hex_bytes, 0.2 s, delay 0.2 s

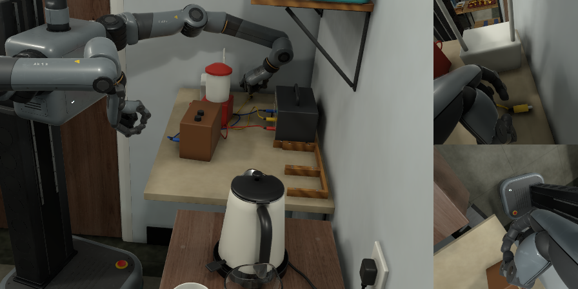R -152 573 1149, 75 54 37, -61 79 7, 0, tips 16 41 107, 24 52 108, 6 44 69, -13 41 62. L 184 756 1861, 12 89 44, 97 -21 15, 11, tips 17 -27 107, 26 -66 109, 6 -43 74, -13 -40 67. Base. Camera 798, 2 48 88, 100 -5 0

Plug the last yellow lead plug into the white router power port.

800800800800800800FFF8008008008008008008008008008008008007F7803807800800800E1E800800800800800800800800800800800800800800800
